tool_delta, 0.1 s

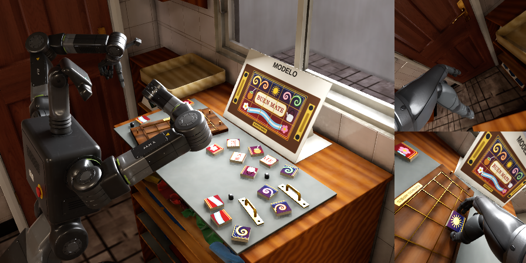R -110 885 1369, -2 100 -4, 92 4 39, 58, tips 15 10 125, 24 83 125, 6 83 125, -10 41 60, -22 40 55. L -399 777 1627, 0 100 0, 62 0 -78, 96, tips 15 12 123, 23 -104 125, 6 -107 126, -10 -40 66, -21 -39 60. Base. Camera 1811, -4 54 84, 100 7 0

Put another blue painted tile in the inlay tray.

R500500500500500500501t500500500i500499500m500500500r500500504l500501503 L500500500t500501500i500498500m500501500r500500501l500500500 B500500500
